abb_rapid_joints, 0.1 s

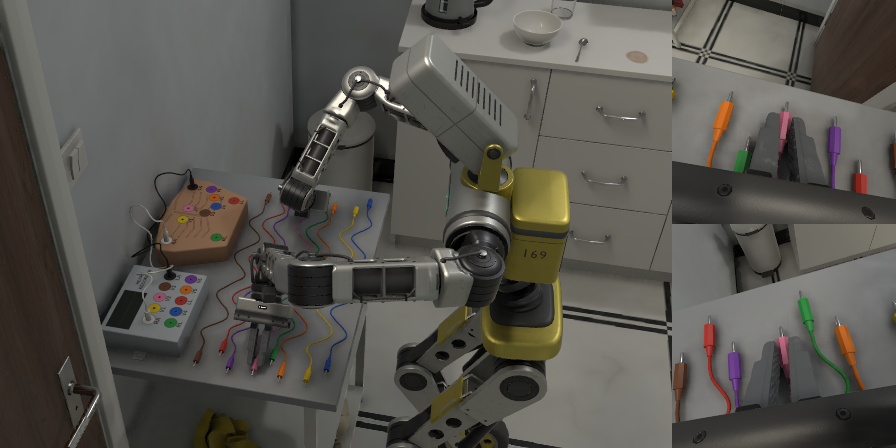R joints 98 24 -126 94 80 -102 -16, 437 -267 24, -4 -74 -67, -100 8 -3, 11. L joints 97 20 -126 90 77 -100 -22, 463 251 23, 5 74 -67, 100 -4 2, 10. Torso joints 362. Base. Camera 135 1433 1436, 11 -75 -65, -99 -15 1
T_ROB_R: MoveAbsJ [97.6,23.8,-126.0,93.9,80.1,-102.1,-15.6], vmax, fine, tool0;
T_ROB_R: g_MoveTo 10.5;
T_ROB_L: MoveAbsJ [97.2,20.2,-126.0,90.1,77.2,-100.2,-21.8], vmax, fine, tool0;
T_ROB_L: g_MoveTo 10.1;
Set_torso [362.0];
Set_base [0.0,0.0,0.0];

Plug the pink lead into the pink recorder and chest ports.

T_ROB_R: MoveAbsJ [102.5,28.0,-123.2,96.9,83.2,-101.0,-14.2], vmax, fine, tool0;
T_ROB_R: g_MoveTo 0.0;
T_ROB_L: MoveAbsJ [101.2,24.8,-122.4,93.0,80.0,-99.6,-20.2], vmax, fine, tool0;
T_ROB_L: g_MoveTo 0.0;
Set_torso [361.2];
Set_base [-0.1,0.0,0.0];
